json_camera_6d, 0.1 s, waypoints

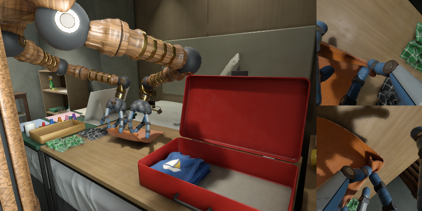R -135 143 1145, -28 96 -7, -69 -24 -68, 0, tips 0 -6 178, 115 0 177, -1 13 179, -116 0 177. L -293 127 1239, -28 96 -7, -69 -25 -68, 1, tips 0 8 180, 116 0 177, 0 -13 179, -116 0 177. Base. Camera 502, -4 -97 -23
{"right": {"position": [-0.135, 0.143, 1.145], "rotation": [0.671, 0.142, -0.727, -0.688, -0.245, -0.683], "gripper": 0.000, "thumb": [0.000, -0.006, 0.178], "index": [0.115, 0.000, 0.177], "middle": [-0.001, 0.013, 0.179], "ring": [-0.116, 0.000, 0.177]}, "left": {"position": [-0.293, 0.127, 1.239], "rotation": [0.670, 0.145, -0.728, -0.688, -0.247, -0.682], "gripper": 0.001, "thumb": [0.000, 0.008, 0.180], "index": [0.116, 0.000, 0.177], "middle": [0.000, -0.013, 0.179], "ring": [-0.116, 0.000, 0.177]}, "base": [0.000, 0.000, 0.000]}

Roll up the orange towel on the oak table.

{"right": {"position": [-0.139, 0.152, 1.139], "rotation": [0.671, 0.146, -0.727, -0.691, -0.232, -0.685], "gripper": 0.000, "thumb": [0.000, 0.008, 0.169], "index": [0.116, 0.000, 0.177], "middle": [0.000, -0.008, 0.166], "ring": [-0.116, 0.000, 0.177]}, "left": {"position": [-0.296, 0.137, 1.234], "rotation": [0.671, 0.143, -0.728, -0.678, -0.278, -0.680], "gripper": 0.000, "thumb": [0.000, -0.008, 0.170], "index": [0.115, 0.000, 0.177], "middle": [0.000, 0.009, 0.166], "ring": [-0.116, 0.000, 0.177]}, "base": [0.000, 0.000, 0.000]}
